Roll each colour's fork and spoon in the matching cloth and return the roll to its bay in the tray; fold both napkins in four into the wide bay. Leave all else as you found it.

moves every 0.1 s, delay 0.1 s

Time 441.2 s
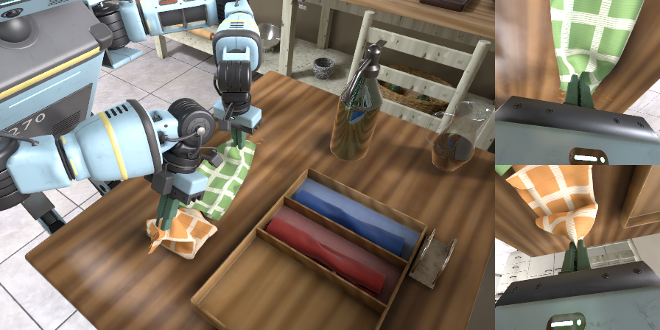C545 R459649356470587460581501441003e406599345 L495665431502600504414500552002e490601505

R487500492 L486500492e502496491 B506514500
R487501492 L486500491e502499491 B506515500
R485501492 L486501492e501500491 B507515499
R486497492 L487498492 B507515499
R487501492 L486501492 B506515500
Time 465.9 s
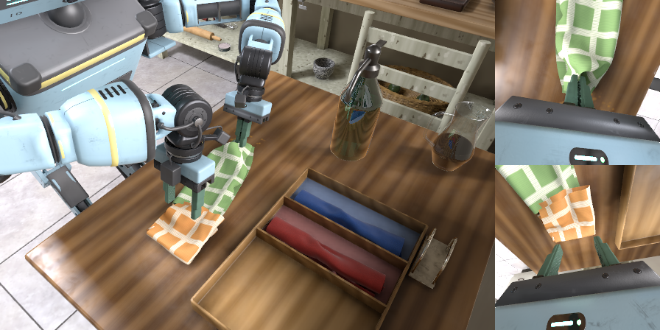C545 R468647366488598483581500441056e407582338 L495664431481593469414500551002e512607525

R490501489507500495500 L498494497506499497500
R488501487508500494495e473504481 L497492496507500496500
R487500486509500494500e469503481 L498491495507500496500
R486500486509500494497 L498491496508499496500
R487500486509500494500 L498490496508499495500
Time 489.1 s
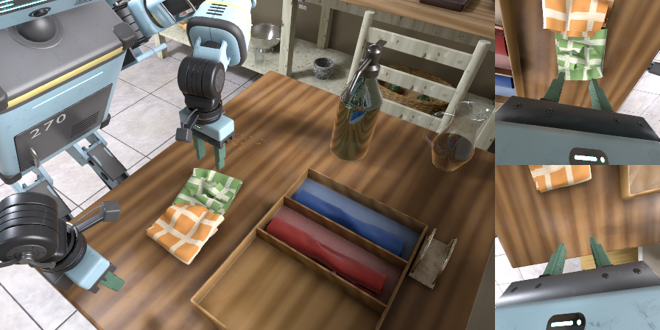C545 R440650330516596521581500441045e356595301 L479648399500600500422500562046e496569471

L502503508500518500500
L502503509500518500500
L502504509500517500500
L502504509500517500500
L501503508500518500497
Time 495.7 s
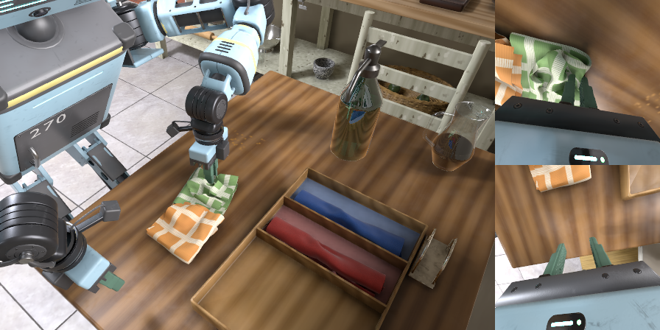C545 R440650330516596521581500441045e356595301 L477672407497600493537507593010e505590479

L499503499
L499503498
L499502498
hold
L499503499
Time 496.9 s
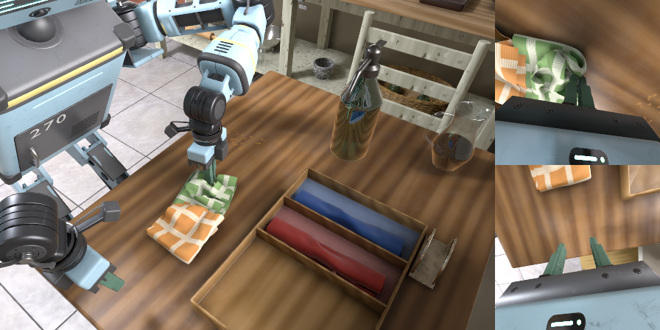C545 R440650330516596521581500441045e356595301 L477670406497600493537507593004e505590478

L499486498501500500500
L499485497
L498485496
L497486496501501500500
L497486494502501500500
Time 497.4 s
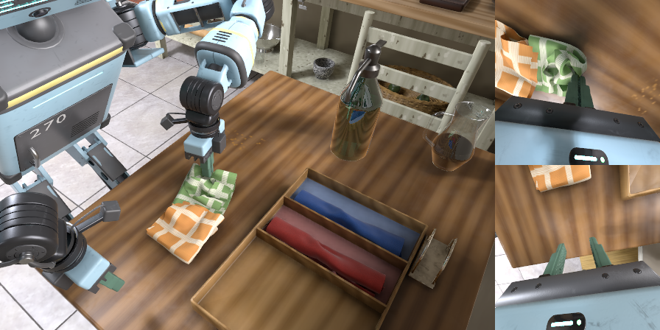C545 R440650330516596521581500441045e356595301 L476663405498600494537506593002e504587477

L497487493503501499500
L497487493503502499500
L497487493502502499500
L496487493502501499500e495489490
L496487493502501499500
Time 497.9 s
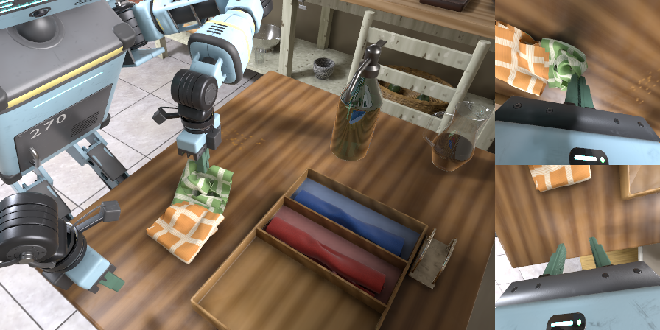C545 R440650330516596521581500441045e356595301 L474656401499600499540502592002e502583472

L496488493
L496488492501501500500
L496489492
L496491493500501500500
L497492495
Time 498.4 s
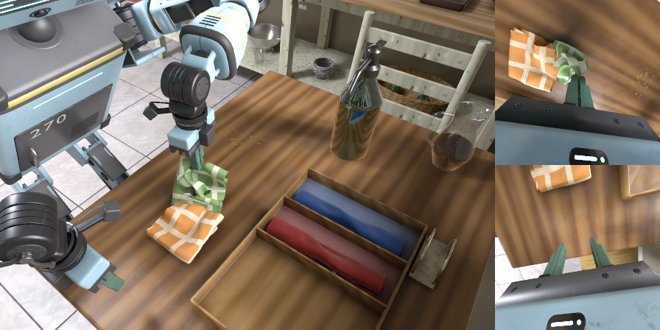C545 R440650330516596521581500441045e356595301 L472649397500600501541499591002e500578467

L498495497
L499497498
hold
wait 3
L500499499
L499498499
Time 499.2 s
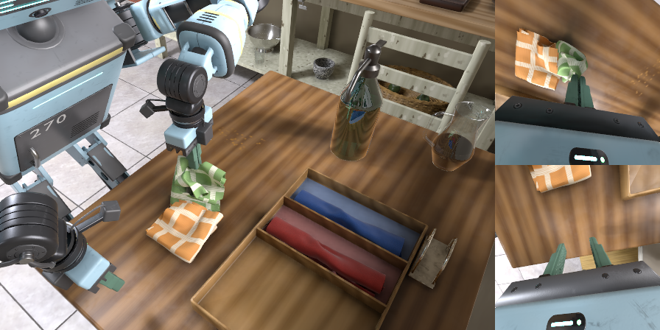C545 R440650330516596521581500441045e356595301 L471647395500600501542500591002e499577466

L499495498
L498493497
L498491496
L497489496
L497488496
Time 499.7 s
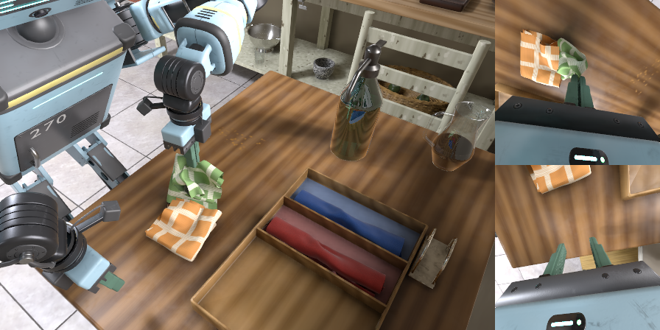C545 R440650330516596521581500441045e356595301 L470644394500600501542500591002e498576465

L497489496
L497490496
L498492497
L499495498
L499497499
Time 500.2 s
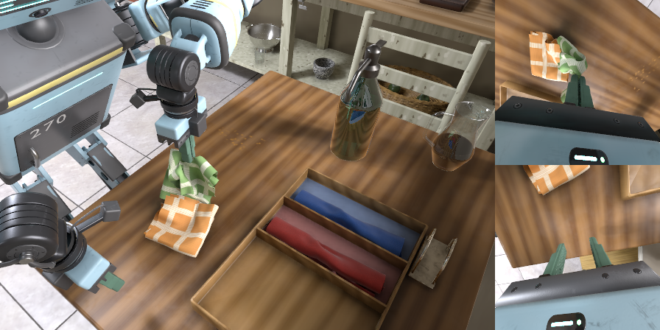C545 R440650330516596521581500441045e356595301 L469638392500600501542500591002e497574463

hold
hold
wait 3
L501501500
L501503501
L502505503
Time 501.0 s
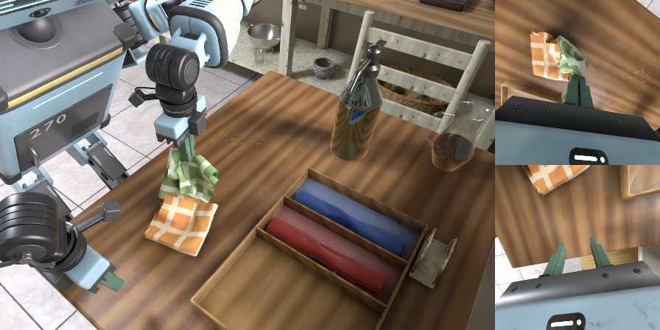C545 R440650330516596521581500441045e356595301 L469638392500600501542500591002e496573463

L503508505
L504511507
L505513508e503502507
L505514509
L505513509
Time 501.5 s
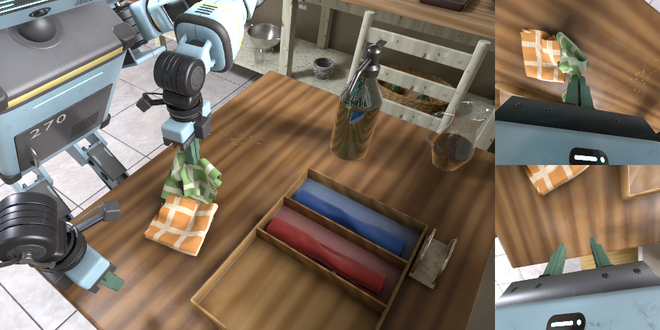C545 R440650330516596521581500441045e356595301 L471643395500600501542500591002e498575465

L506514509
L506514510499500500500
L505514510498500501500
L505513510498500501500
L505513510498500501500
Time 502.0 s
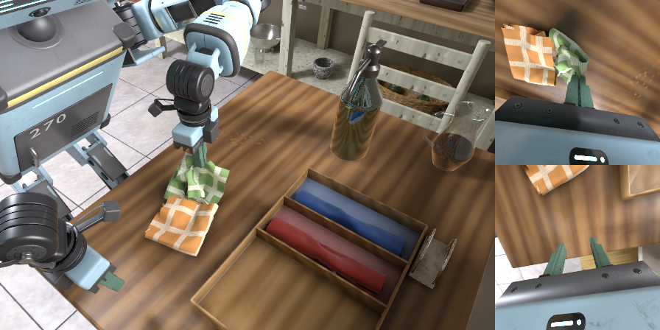C545 R440650330516596521581500441045e356595301 L474651400499600499542502591002e501579471

L505513509498500501500
L505513509498500501500
L505514510498501501500
L505514510
L505513510498500501500
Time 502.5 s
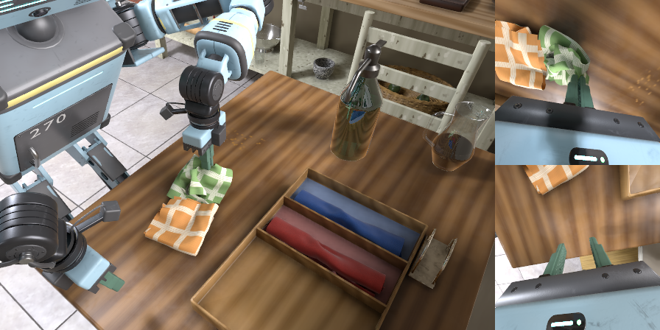C545 R440650330516596521581500441045e356595301 L476658406497600495542506590002e503584479

L505514509
L505514509499500501500
L505514509498500500500
L504513508e501504510
L503511507
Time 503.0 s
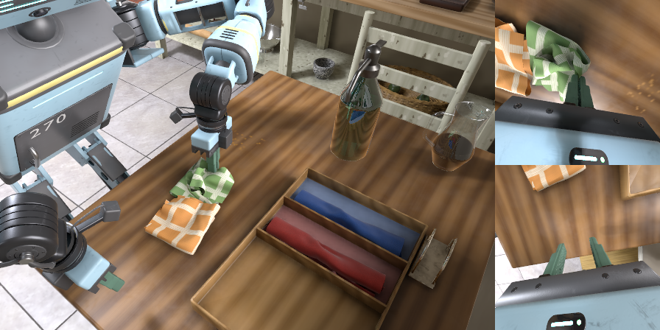C545 R440650330516596521581500441045e356595301 L479666411496600491542510590002e505590485

L502509505500500501500
L501507504500500501500
L501504502
hold
hold
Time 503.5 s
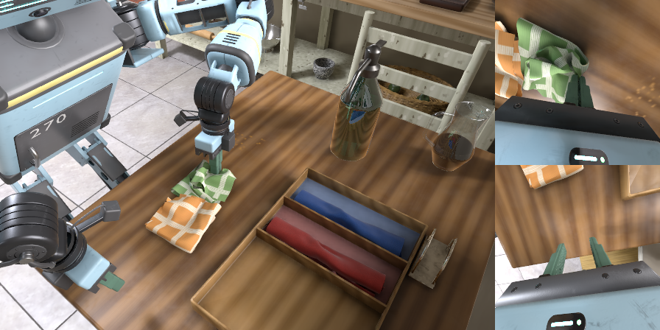C545 R440650330516596521581500441045e356595301 L480670413495599491542510590002e505591488

hold
L500500500500500500524
hold
hold
hold
hold
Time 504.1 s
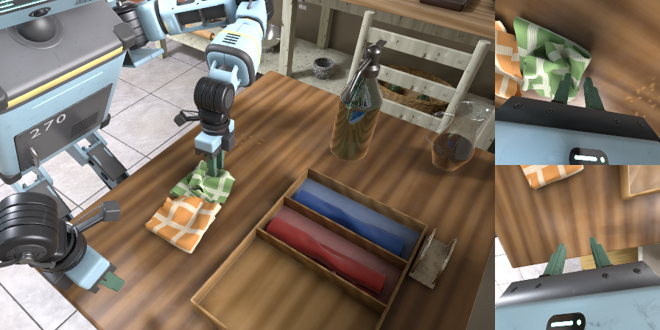C545 R440650330516596521581500441045e356595301 L480670413495599491542510590026e505591488

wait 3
L500497500
L500491500
L500484499
L501479497
L501476492500500500504
L500476487
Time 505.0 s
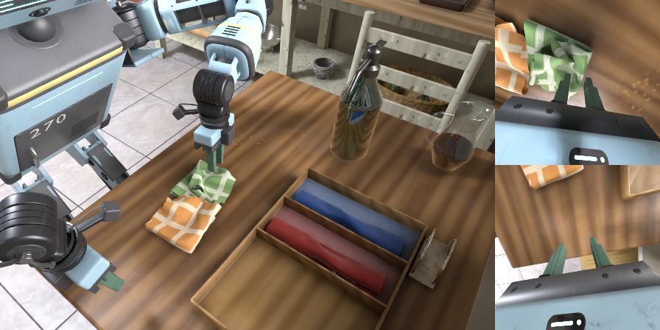C545 R440650330516596521581500441045e356595301 L480664412495599491542510590026e504589489

L500480483
L501485480e497489482
L501490483
L501496491
hold
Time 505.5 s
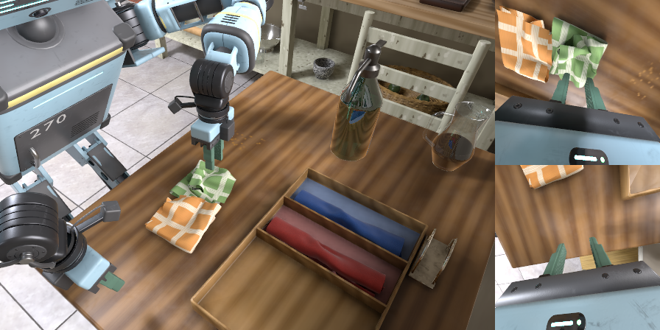C545 R440650330515596521581500441045e356595301 L480654404495600491542510590030e503583481

hold
hold
L500502499
L501504498501500499500
L503507495502499499500
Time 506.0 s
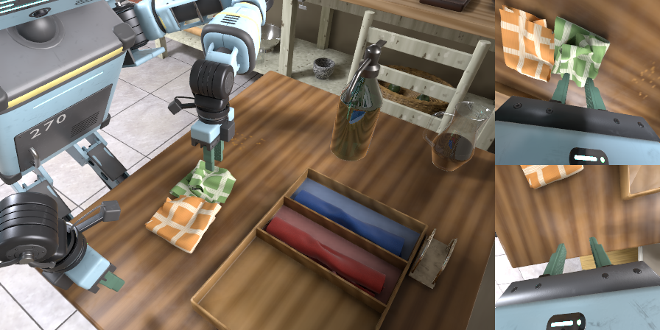C545 R440650330516596521581500441045e356595301 L481654403495599491542510590030e503584481

L505510492503499499500
L506514490503498498500
L506515489504498498500
L506514490504499498500
L506511491503499498500
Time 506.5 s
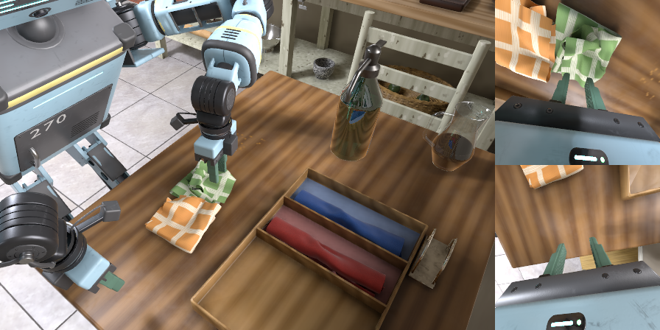C545 R440650330516596521581500441045e356595301 L483660398498600497540504592030e503586473

L504508494
L502505497
L501502499500500499500
L500500499
hold
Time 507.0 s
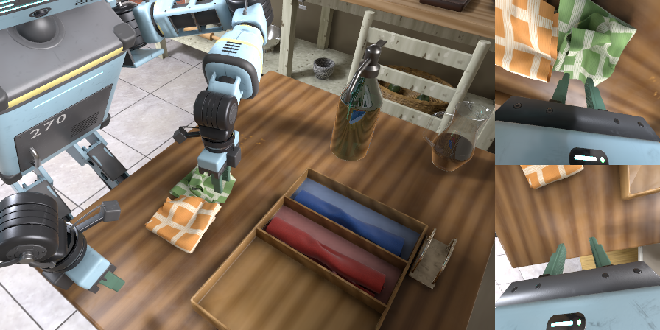C545 R440650330516596521581500441045e356595301 L485664396500600500539500592030e503587468

hold
L500501500
L500503500
L500507500
L500509500
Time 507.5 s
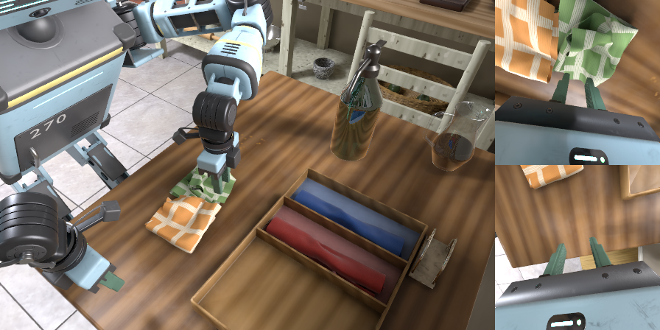C545 R440650330516596521581500441045e356595301 L485665395501600500539500592030e502588468

L500510501
L500510501
L500508500
L500504499
hold
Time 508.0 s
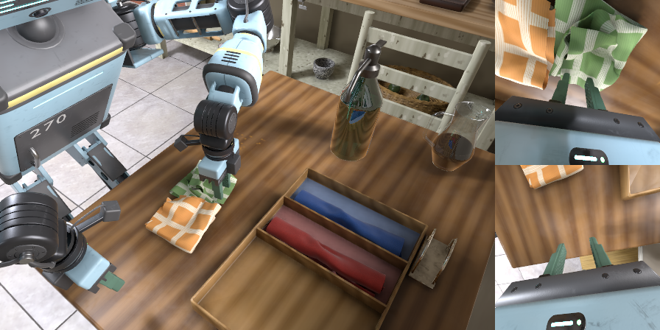C545 R440650330516596521581500441045e356595301 L485670396501600500539500592030e503590467

hold
L500501500
L500502500
L500502500
L500503500
L500503500
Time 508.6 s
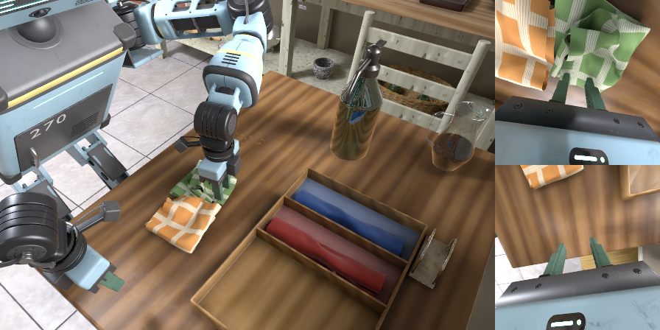C545 R440650330516596521581500441045e356595301 L485670395501600500539500592030e503591467

L500503500
L500503500
L500503500
L500503501500500500495
hold
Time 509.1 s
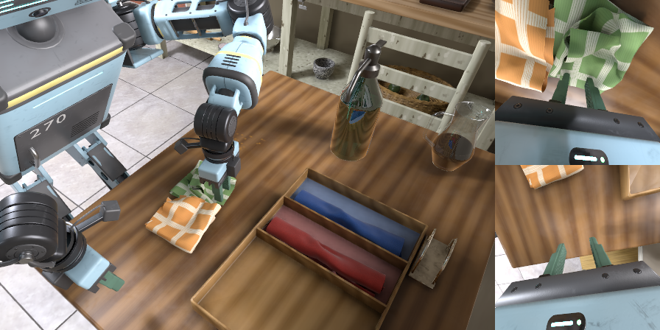C545 R440650330516596521581500441045e356595301 L485671395501600499539500592029e503591466

hold
hold
L500503500501500500495
hold
L500503501501500500495
hold
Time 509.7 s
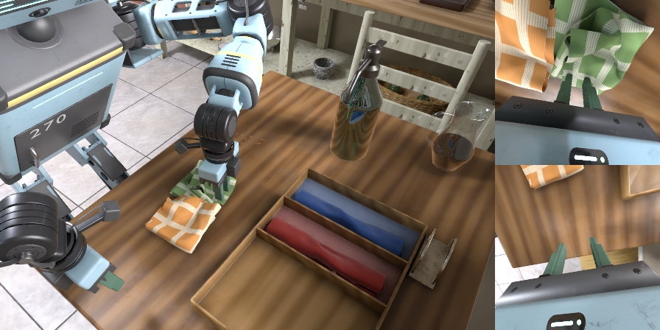C545 R440650330516596521581500441045e356595301 L485671395500600500539500592020e503591466

L500502501500500500496
hold
L501503501500500500496
hold
L500503501501500500497
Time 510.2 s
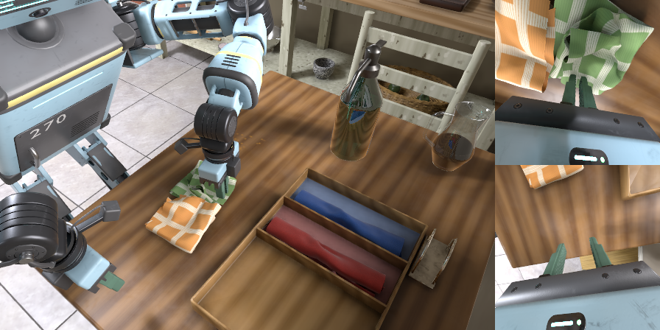C545 R440650330516596521581500441045e356595301 L485671395500600499539500592008e503592466

hold
hold
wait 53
L500501501
L501498501
L501493501
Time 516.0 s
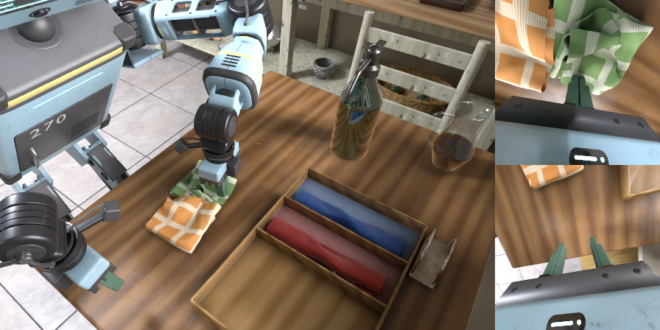C545 R440650330516596521581500441045e356595301 L485671396500600500539500592001e503591466

L501488502
L502485504499500501500
L504484507498500501500
L506485509496501502500
L507486510493502503500
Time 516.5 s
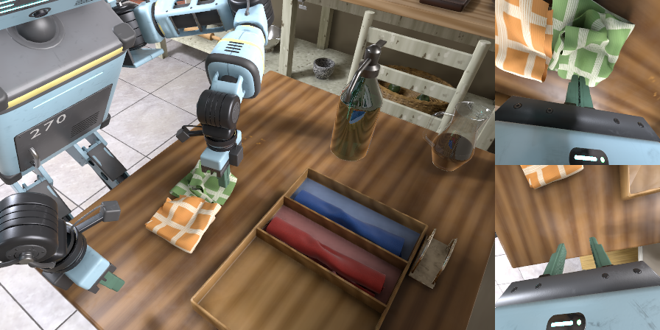C545 R440650330516596521581500441045e356595301 L486664398499600498539502592001e503589471

L508487512492502504500
L508489513492502504500
L506491511493502503500
L505493509495502502500
L504495506496501502500
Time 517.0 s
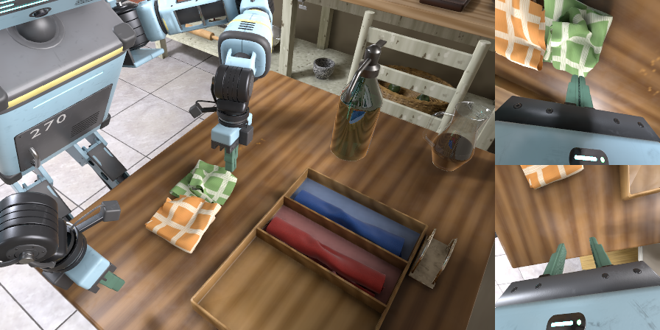C545 R440650330516596521581500441045e356595301 L490658404493598484542518589001e505590487

L503497503
L501499502
L500500501500500500500
hold
hold
L500501498501500500506
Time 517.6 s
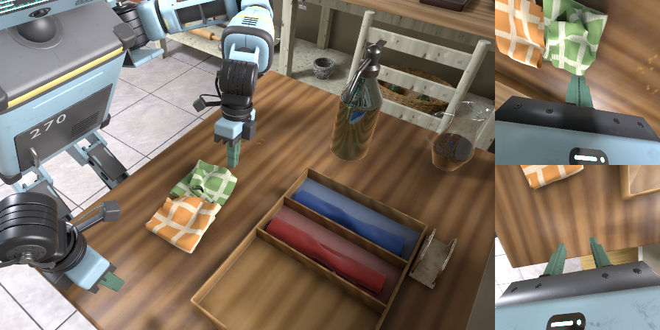C545 R440650330516596521581500441045e356595301 L491657406491598481542521588001e505591492

L499502497502500499512
L498503495503500498500
L498505492505501498515e499492479
L498507490507501497500e499494473
L497509488508501496514e498496468
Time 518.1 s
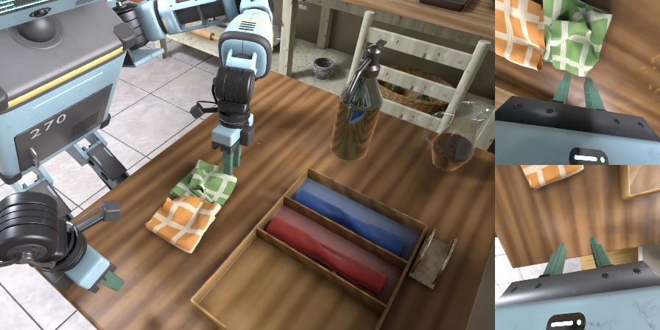C545 R440650330516596521581500441045e356595301 L490659403494599488544514589028e504589486

L497510487509501496500e497497467
L497509487508501496500
L497508490504500497500
L497508493
L498506496500500500500
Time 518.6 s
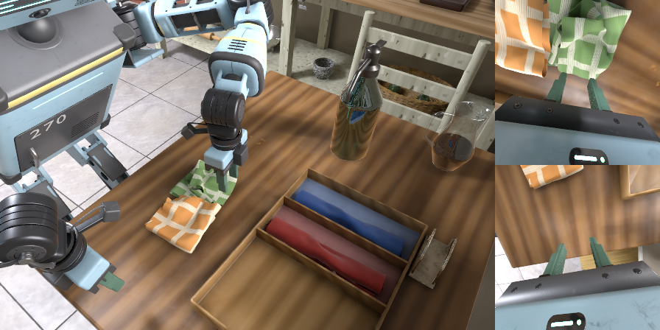C545 R440650330516596521581500441045e356595301 L489664396500600500545500589041e503588470

L499504497
hold
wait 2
L500501500
L500502500
L500504500
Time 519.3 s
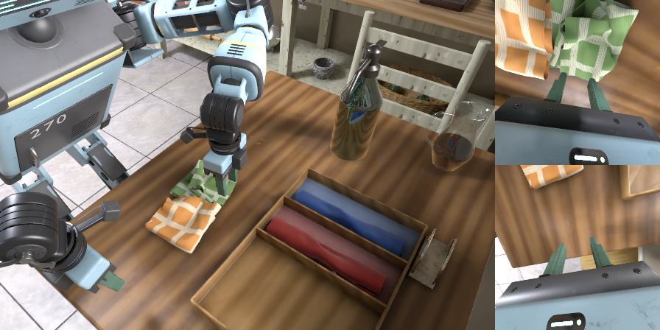C545 R440650330516596521581500441045e356595301 L488665395500600500545500589041e503589468

L500506500
L500508500
L500509500
L500509500
L500507500
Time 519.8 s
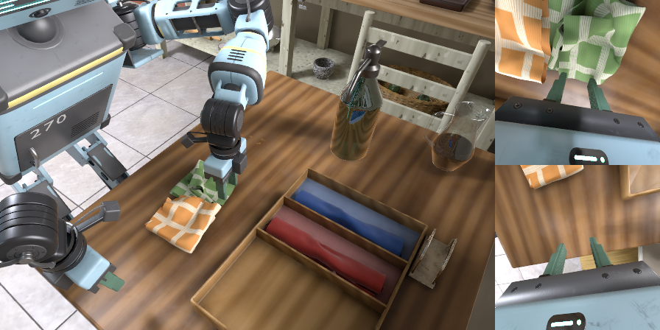C545 R440650330516596521581500441045e356595301 L488669395500600500545500589041e503591468

L500505500
L500503500
hold
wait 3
L500501500
L500503500
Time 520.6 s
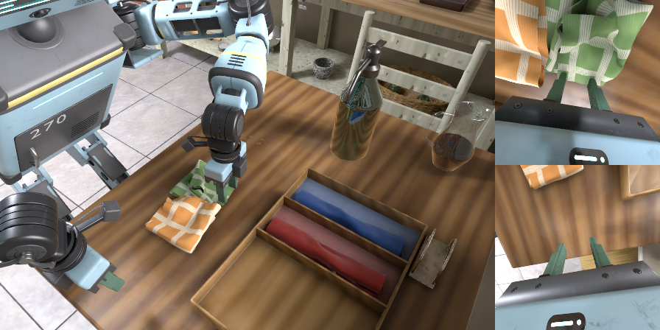C545 R440650330516596521581500441045e356595301 L488671395500600500545500589041e503592467

L500504500
L500504500
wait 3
L500503500500500500494
hold
hold
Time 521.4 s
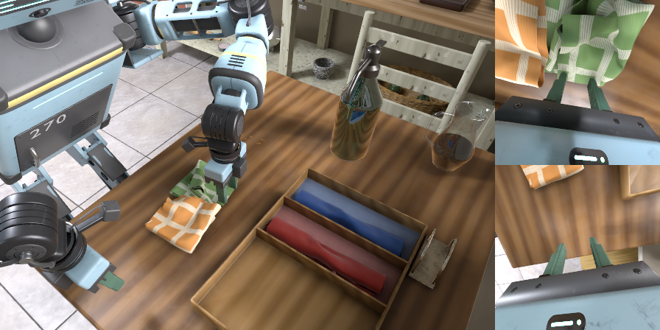C545 R440650330516596521581500441045e356595301 L488671395500600500545500589037e504593467

L500504501
L500504501500500500495
hold
L500503501501500500494
hold
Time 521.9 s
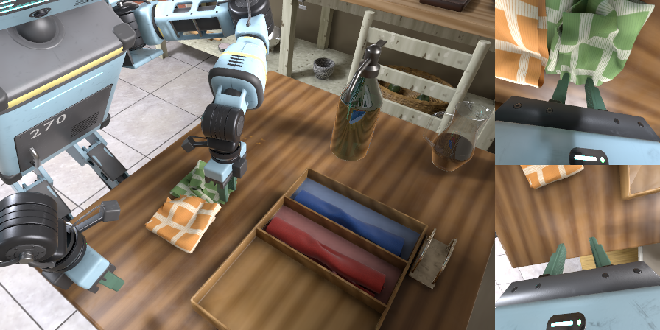C545 R440650330516596521581500441045e356595301 L488671395500600499545501589030e504593467

L500504500500500500495
hold
L500503501500500500494
hold
L500504501500500500495
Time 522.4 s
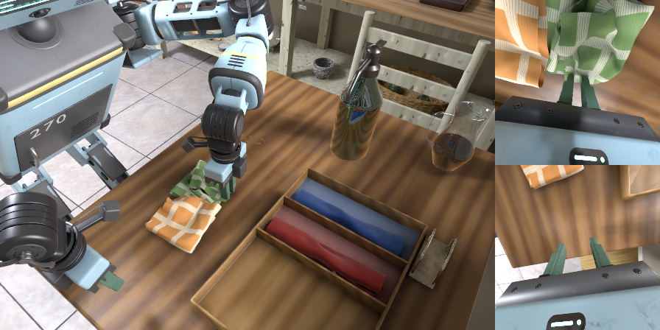C545 R440650330516596521581500441045e356595301 L488671395500600500545500589014e504593467

hold
L500504501501500500497
hold
L500503501500500500495
hold
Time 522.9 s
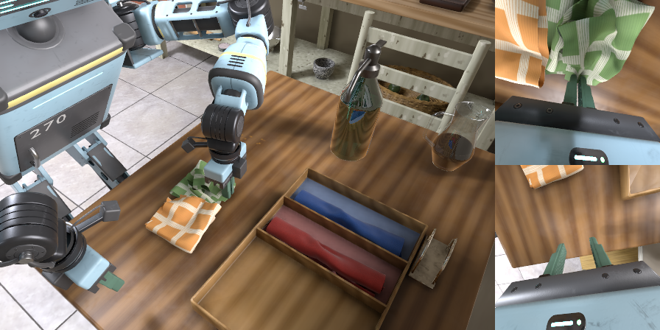C545 R440650330516596521581500441045e356595301 L488671395500600500545500589005e503593467

L500504501
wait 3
L500502502501500500500
L500500502
L500495502
L501490502
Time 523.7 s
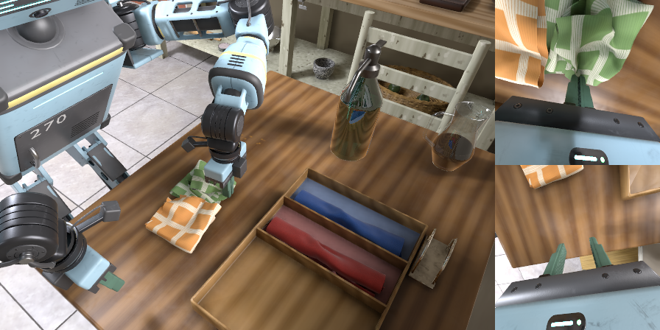C545 R440650330516596521581500441045e356595301 L488671396500600500545500589002e504593467

L502485504
L502483507
L502483509497501502500
L504484510495501503500
L505486512494501504500
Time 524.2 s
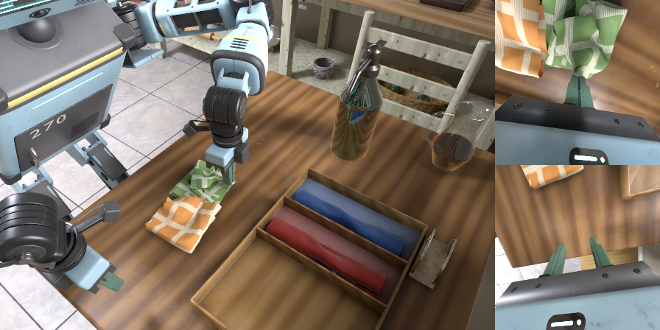C545 R440650330516596521581500441045e356595301 L489663399498600497546504589002e504589473

L505487513493501504500
L505487514493501504500
L506488515493502504500
L506489515493502504500e498501531
L507491515493501504500
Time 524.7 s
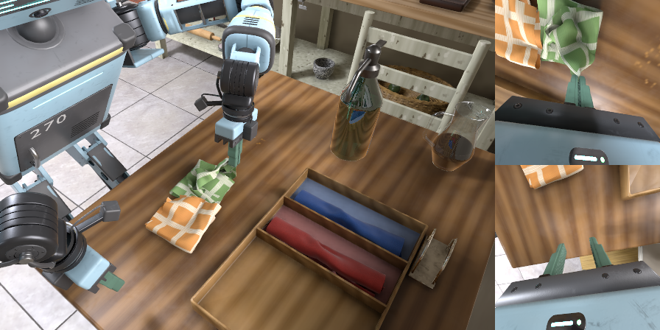C545 R440650330516596521581500441045e356595301 L492655407491598484547519586002e505590490

L508495516493501504500
L508497517492501504500
L508498517492501505500
L508498516493502505500
L507498513494501503500
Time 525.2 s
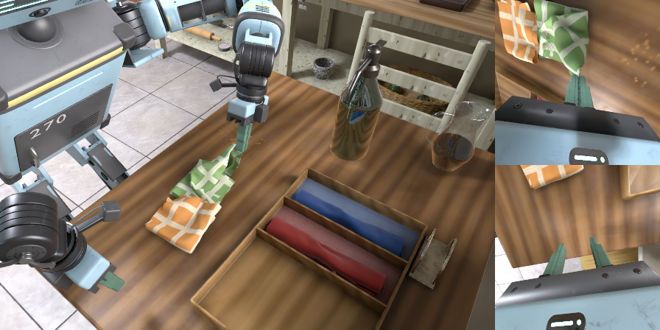C545 R440650330516596521581500441045e356595301 L497653416482594470547535581002e502594507

L505499511496501502500
L503499508497501502500
L502499504
L501500501499500501500
hold
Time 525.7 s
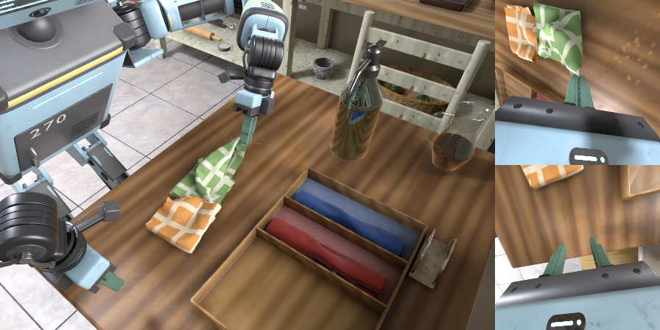C545 R440650330516596521581500441045e356595301 L499652420479591465547541578002e500597516

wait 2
L501501501
L502502502499500501500
L503504504497500502500
L504507505496500502500
L506510507495501503500
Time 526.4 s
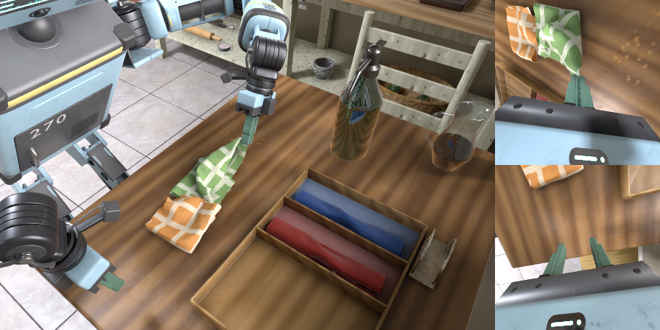C545 R440650330516596521581500441045e356595301 L500653421477590462546544577002e499599518

L507511508493501504500
L507512508493501504500
L507513509493501504500
L507514508494500504500
L507515507495500503500
